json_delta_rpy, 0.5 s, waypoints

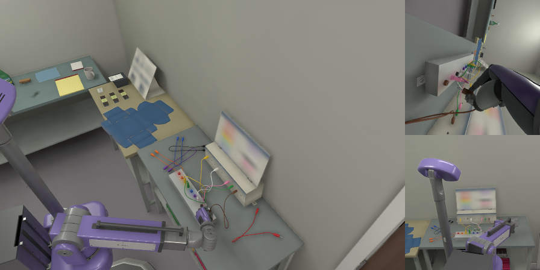R 634 27 125, 70 50 -52, -57 82 3, 0, tips 16 40 122, 16 61 122, 7 33 70, -8 29 64, -17 31 56. Base. Camera 400 -661 1392, 21 68 -70, 95 -32 -3

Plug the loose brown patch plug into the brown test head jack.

{"arm": {"position": {"x": -37.8, "y": 8.2, "z": -19.3}, "rotation": {"roll": 8.4, "pitch": -14.8, "yaw": -7.3}, "thumb": {"thumb_x": 2.2, "thumb_y": 13.0, "thumb_z": -5.0}, "index": {"index_x": 2.1, "index_y": -10.8, "index_z": -3.0}, "middle": {"middle_x": 0.1, "middle_y": -0.1, "middle_z": -0.7}, "ring": {"ring_x": -0.2, "ring_y": 0.4, "ring_z": -1.7}, "little": {"little_x": 0.7, "little_y": -0.5, "little_z": 1.6}}, "base": {"forward": 0.0, "left": 0.2, "turn_left": 0.0}}
